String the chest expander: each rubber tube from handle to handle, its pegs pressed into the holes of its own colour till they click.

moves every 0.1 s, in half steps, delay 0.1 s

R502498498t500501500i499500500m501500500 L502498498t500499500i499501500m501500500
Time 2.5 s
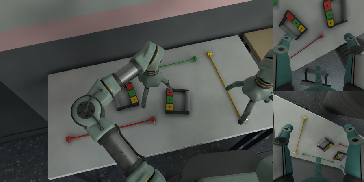C560 R592681341500600500400500490142t500418647i571541647m429541647e658644345 L504697367500600500600500510142t500582647i571459647m429459647e454645317

R495502516491504509500t500509500i492496500m508496500 L505500486501498494500t500491500i492505500m508505500
R488508547476508524500t500512500i490494500m510494500 L511506467503498484500t500488500i490506500m510506500
R482512574459514540500t500511500i491494500m509494500 L514512451505494471500t500489500i490505500m510506500
R482516586448518551500t500508499i491495499m509495499 L517520440506492459500t500492500i490505500m509505500
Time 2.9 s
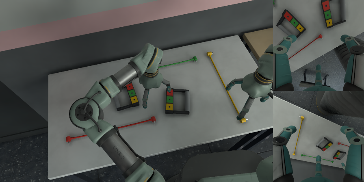C560 R591682345494600493400493493127t500428647i562536647m438536647e659646345 L505698365504600501599496510128t500572647i562464647m438464647e453646316

R482518588442522553500t500506500i491495500m509495500 L517528440506492453500t500494500i490505500m510506500
R481518584439522556500t500505500i491495500m509495500 L515538442506492449500t500495500i490506500m510506500
R481518584436522554500t500506500i490494500m510494500 L512544453504492453500t500495500i491506500m510505500
R481518584435520554500t500507500i490494500m510494500 L507548465503492462500t500493500i490506500m510506500
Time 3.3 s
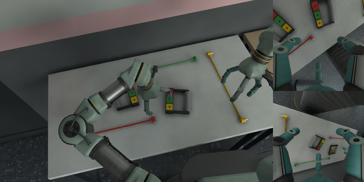C560 R587684358465587466406466510106t500436647i552530647m448530647e662661346 L508702356528596505595472514105t500564647i551470647m449471647e443657307

R480520586434518550500t500508500i490494500m510494500 L504538478502494472500t500492500i490506500m510506500
R478524590438514548500t500508500i490494500m510494500 L503524488t500491500i490506500m510506500
R481520576451512536500t500508500i490494500m510494500 Lt500492500i490506500m510506500
R488512549470508523500t500508500i490494500m510494500 Lt500492500i490506500m510506500
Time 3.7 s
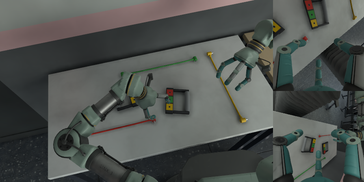C560 R583687371441558444419450533081t500446647i540523647m460523647e657672348 L509708353542591507589458517081t500554647i539477647m461477647e437666299

Rt500508500i489494500m511494500 Lt500492500i489506500m511506500
Rt500511500i489494500m511494500 Lt500489500i489506500m511506500
Rt500512500i490494500m510494500 Lt500488500i489506500m511506500
Rt500512500i495497500m505497500 Lt500488500i489506500m511506500
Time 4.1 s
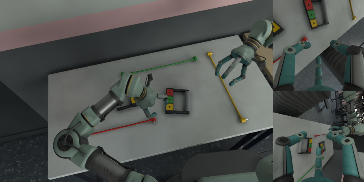C560 R581688375436549441424448539055t500457647i527516647m473516647e652675350 L509709353542590507589457517054t500543647i527484647m473484647e436667298

Rt500512500i496498500m504498500 Lt500487500i495503500m505503500
Rt500506499i498499499m502499499 Lt500487499i495503499m505503499
Rt500509497i485491494m515491494 Lt500487499
R501496494t500504500i499499500m501499500 L504496498t500491497i486508494m514508494
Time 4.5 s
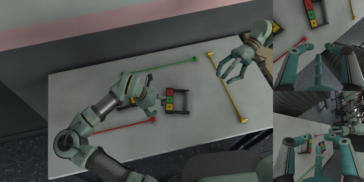C560 R581688376436549441424448540039t500470646i522513646m478513646e652675350 L509709353542590507589457517032t500527647i519489647m481489647e436667298

Ri502501501m498501501 L504496496t500497500i499501500m501501500
Rt500500501i505503502m495503502 Lt500493497i491506495m509506495
Rt500501501i503502501m497502501 Lt500482492i482511488m518511488
Rt500501500 Lt500499500i499500500m501500500
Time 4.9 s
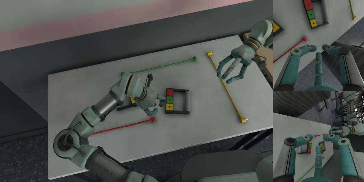C560 R581687375436549441424448539033t500473646i521512646m479512646e652675350 L509708353542590507589457517012t500518644i511494643m489494643e436667299

Rt500501500 Lt500507504i510494506m490494506
hold
R502498496 L502498498i508495503m492495503
R502506496e492508503 L502508498e502512504
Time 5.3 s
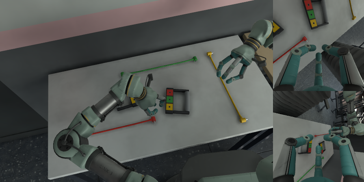C560 R581688375436549441424448539034t500474646i522513647m478513647e652675350 L509708353542590507589457517021t500520646i516491646m484491646e436667299

R502522496e492524503 L502522498e502526504
R502542496e492542503 L502542498e502544504
R502560496e492556503 L502558498e502556504
R502556496e494552503 L502556498e501556506
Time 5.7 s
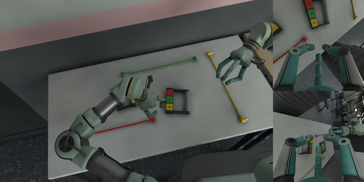C560 R581692375436549441424448539034t500474646i522513647m478513647e652678350 L509713353542590507589457517025t500521647i518490646m482490646e436669299

R502554496e494552503 L502554498e500556504
R502550496e492550505 L502550498e501554506
R502554496e492554503 L502552498e501556506
R502546496e492546505 L502544498e503552506
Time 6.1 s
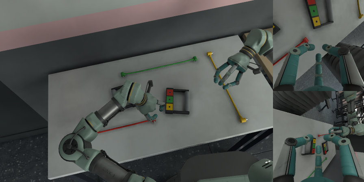C560 R581701375436549441424448539034t500474646i522513647m478513647e652687350 L509722353542590507589457517025t500521647i518490646m482490646e436678298

R502548496e492548505 L502546498e503552506
R502548496e494546505 L502548498e501552506
R502548496e492552505 L502548498e503554506
R502536496e492544505 L502536498e503548506
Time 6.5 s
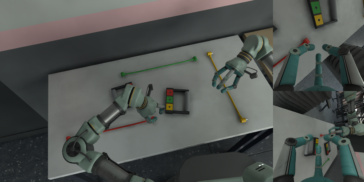C560 R581709375436549441424448539034t500474646i522513647m478513647e652695350 L509730353542590507589457517025t500521647i518490646m482490646e436686299

Le502530504
hold
R500500496
hold
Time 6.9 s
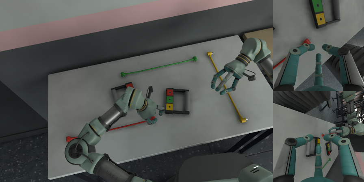C560 R581712375436549441424448540034t500474646i522513647m478513647e652700350 L509733353542590507589457517025t500521647i518490646m482490646e436692299

hold
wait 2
B501502502
B507509508
B514519517
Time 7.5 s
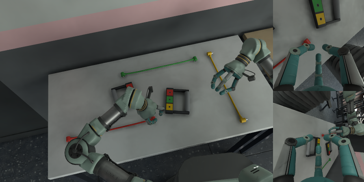C560 R581713375436549441424448539034t500474646i522513647m478513647e652700350 L509733353542591507589457517025t500521647i518490646m482490646e436692299

B518524522
B514520518
hold
hold
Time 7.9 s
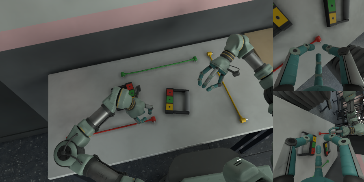C560 R564713382439549437422449536034t500474646i522513647m478513647e637700359 L494734356542590508588457522025t500521647i518490646m482490646e425692297

hold
R515496493500500502500
hold
L486506505500500498500
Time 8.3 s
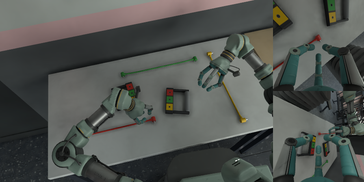C560 R567712380439549438422448535034t500474646i522513647m478513647e638701359 L496733354541591509588458521025t500521647i518490646m482490646e425691297

hold
hold
hold
hold
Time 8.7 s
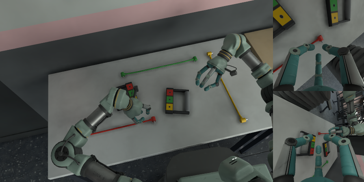C560 R564713381440549437422449535034t500474646i522513647m478513647e637700359 L494734355542590509588457521025t500521647i518490646m482490646e424692296

hold
hold
hold
L502498498
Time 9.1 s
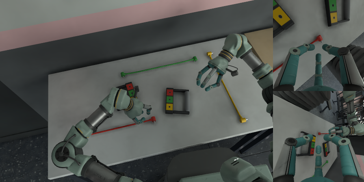C560 R565713381439549437422448535034t500474646i522513647m478513647e637700359 L494734355542590509588457521025t500521647i518490646m482490646e424692296

L502508498
L502536498
L500566498500502500500
L498588498
